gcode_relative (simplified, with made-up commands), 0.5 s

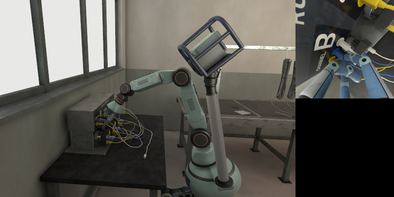R 583 -40 169, 56 13 -82, -83 6 -56, 15, tips 0 28 102, 6 2 145, -9 5 149. Base. Camera 253 1047 599, 5 -97 -24, -100 -6 3

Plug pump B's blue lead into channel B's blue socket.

G91 G1 X0.0 Y0.0 Z0.0 A0.0 B0.0 C0.0 S10.2
M100 (index) 12.3 4.8 4.2
M100 (middle) -12.8 6.2 5.1
